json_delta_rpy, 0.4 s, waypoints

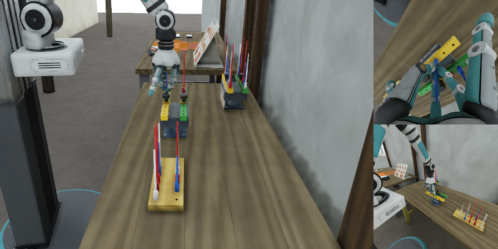R 495 -76 170, 0 0 -100, 94 -33 0, 4, tips 0 -9 148, 105 -34 136, 6 9 148, -6 8 148, -105 -34 136. Base. Camera 361 -1269 561, 16 89 -42, 98 -17 2

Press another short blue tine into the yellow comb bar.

{"arm": {"position": {"x": 0.1, "y": 0.5, "z": 42.5}, "grip": 0.05, "thumb": {"thumb_x": 0.0, "thumb_y": -1.8, "thumb_z": -0.1}, "index": {"index_x": 1.3, "index_y": -0.7, "index_z": -1.4}, "middle": {"middle_x": 0.8, "middle_y": 1.4, "middle_z": -0.1}, "ring": {"ring_x": -1.3, "ring_y": 2.0, "ring_z": 0.3}, "little": {"little_x": 0.2, "little_y": -0.8, "little_z": 0.1}}}
